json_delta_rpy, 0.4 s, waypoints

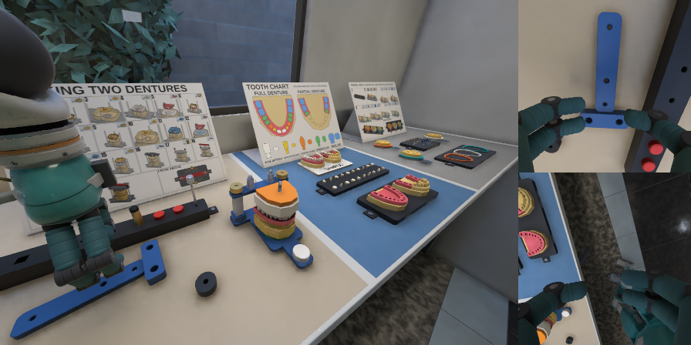R 333 -360 1042, 0 0 -100, -93 -36 0, 34, tips 0 -27 130, 12 25 130, -12 25 131. L 358 210 856, -1 -1 -100, 81 59 -1, 38, tips 0 28 129, 12 -27 131, -12 -27 131. Base. Head 0 28. Camera 199 0 1070, 88 0 -47, 0 -100 0

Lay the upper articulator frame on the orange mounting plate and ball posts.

{"right": {"position": {"x": 0.0, "y": 0.0, "z": -0.1}, "thumb": {"thumb_x": 0.0, "thumb_y": 0.3, "thumb_z": 0.0}, "index": {"index_x": 0.0, "index_y": 0.3, "index_z": 0.1}, "middle": {"middle_x": 0.0, "middle_y": -0.2, "middle_z": -0.1}}, "left": {"position": {"x": 2.2, "y": 2.1, "z": -52.3}, "rotation": {"roll": 0.0, "pitch": 0.0, "yaw": -0.2}, "grip": 0.31, "thumb": {"thumb_x": 0.0, "thumb_y": 0.2, "thumb_z": -0.1}, "index": {"index_x": 0.0, "index_y": 0.9, "index_z": -0.4}, "middle": {"middle_x": 0.0, "middle_y": 0.9, "middle_z": -0.4}}, "base": {"forward": 0.0, "left": 0.1, "turn_left": 0.0}}
